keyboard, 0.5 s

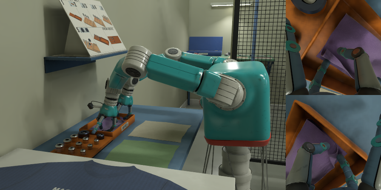R -118 453 1514, -25 97 8, 87 26 -43, 24, tips 0 -19 123, 96 0 109, 0 19 123, -92 0 112. L -181 454 1316, -24 97 8, -86 -25 44, 24, tips 0 19 123, 93 0 111, 0 -19 123, -97 0 108. Base. Camera 488, 0 22 98, 100 1 0

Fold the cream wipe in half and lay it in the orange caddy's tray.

R> d5 r2 s2 ring -2 0 -2 L> d4 r1 s1 index -1 0 1
